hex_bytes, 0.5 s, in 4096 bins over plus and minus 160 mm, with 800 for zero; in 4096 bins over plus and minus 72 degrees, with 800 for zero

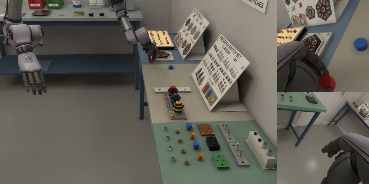R -414 568 1070, 0 100 0, 55 0 -84, 96, tips 15 -12 123, 26 105 124, 5 106 125, -16 106 122, -40 102 103. L 98 727 1738, 0 100 0, -54 -1 -84, 24, tips 15 -24 124, 22 -64 126, 5 -63 125, -11 -40 64, -27 -38 57. Base. Camera 781, 1 49 87, 100 -1 0

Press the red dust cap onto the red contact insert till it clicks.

800800800800800800000800800800800800800800800800800800800800800800C03BCF6778047F5A08E7C7FE7CE7E180081E7F08008177F57FF7FF7C17FF7F37D9800800800
